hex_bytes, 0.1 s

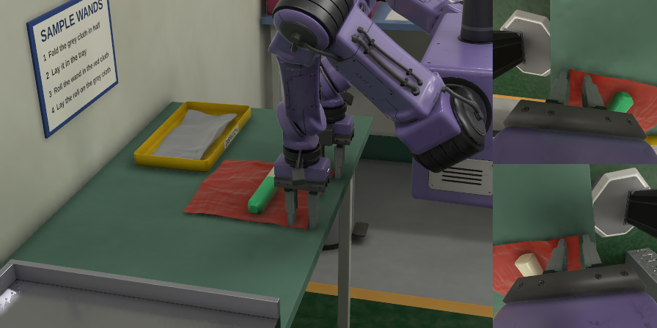R 146 745 1507, 0 100 1, 95 0 -32, 30. L 77 745 1304, 0 100 0, -95 0 32, 30. Base. Camera 1559, -2 43 90, 100 4 0

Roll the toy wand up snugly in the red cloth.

7FC7EA805800800800AD4804816800800800800AD1800800800
